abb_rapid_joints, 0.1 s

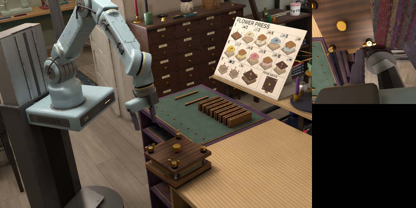R joints 13 40 -16 89 3 48 -20, 618 -236 217, 20 -9 -98, -45 -89 -1, 60. Torso joints 569. Base. Camera 1143 -1207 788, -42 80 -42, 90 42 -10
MoveAbsJ [12.9,39.8,-15.7,88.7,2.8,47.6,-20.4], vmax, fine, tool0;
g_MoveTo 59.9;
Set_torso [568.9];
Set_base [0.0,0.0,0.0];

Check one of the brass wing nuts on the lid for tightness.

Stop;
